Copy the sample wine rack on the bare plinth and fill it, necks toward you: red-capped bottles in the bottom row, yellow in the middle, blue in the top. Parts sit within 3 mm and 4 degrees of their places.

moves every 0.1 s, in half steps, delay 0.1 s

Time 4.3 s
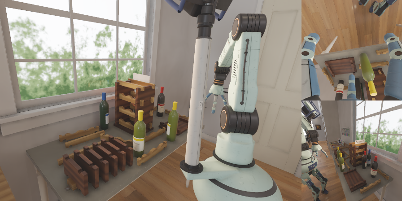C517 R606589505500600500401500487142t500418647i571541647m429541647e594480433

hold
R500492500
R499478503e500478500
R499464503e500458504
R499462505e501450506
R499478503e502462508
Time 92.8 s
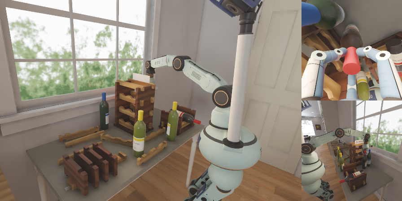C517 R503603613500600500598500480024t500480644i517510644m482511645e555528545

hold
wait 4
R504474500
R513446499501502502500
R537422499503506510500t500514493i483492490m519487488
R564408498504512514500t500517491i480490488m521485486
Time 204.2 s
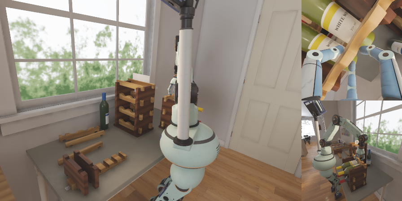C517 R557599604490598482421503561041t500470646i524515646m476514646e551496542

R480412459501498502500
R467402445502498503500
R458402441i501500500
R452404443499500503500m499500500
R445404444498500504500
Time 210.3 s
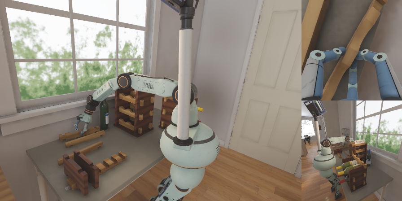C517 R380662532467591473437500578014t500478645i507509640m493508640e466558517

Rt500519491m504489496
R500494500t500519491i496487495m504488496
R502470496
R508442493503500501500i496486495m503487495
R520412486505498501500
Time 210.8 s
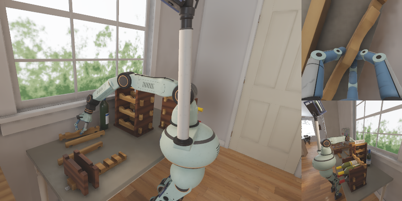C517 R380660532467591473437500578013t500478645i507508642m493508642e466555517

R532392479506496499500
R539386476506496499500t500519491i498486495m502487496
R543388479506496499500
R548388483503496498500
R548386487503496498500i499486495m501487495
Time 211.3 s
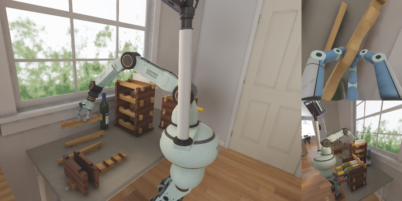C517 R389632527466592478435494576013t500477646i507508642m493508642e473523512

R550384493502496496500
R549386496502496496500t500520490i500486496m500487496
R548386499
R547386500501498497500i501486496m499487497
R548384502501496495500
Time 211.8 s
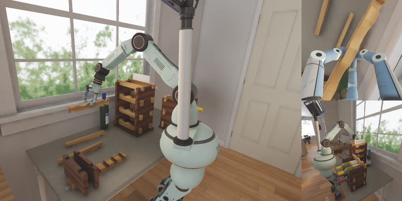C517 R402601525468593480433492574013t500477646i507507642m493507642e489498506

R548384502501496495500i502485496m498486497
R548384502
R549386503501498497500
R551386507502496496500
R554388512502496496500
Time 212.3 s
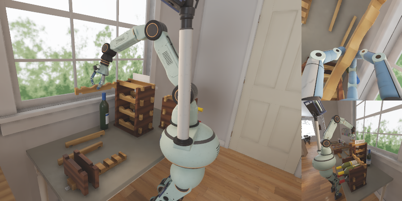C517 R416570526470593481431493572014t500476646i507507642m492507642e507483499

R562398521501496497500
R572410534
R588434545501496497500t500522489i502486497m498487497
R602456553
R607474554500496496500
